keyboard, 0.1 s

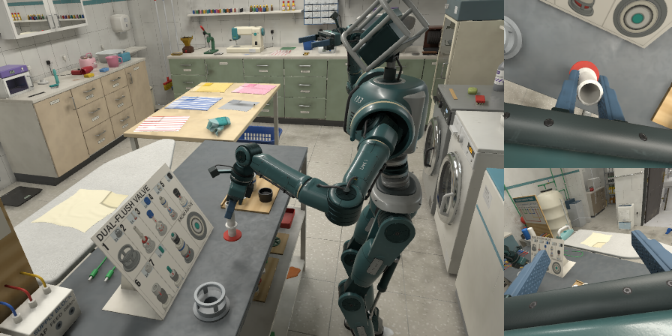R 214 245 1556, -95 7 -30, -30 -3 95, 110. L -106 637 940, -35 94 4, 8 -1 100, 25. Base. Camera 817, -3 46 89, 100 6 0

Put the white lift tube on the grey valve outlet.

L> a6 s23 q2 x24
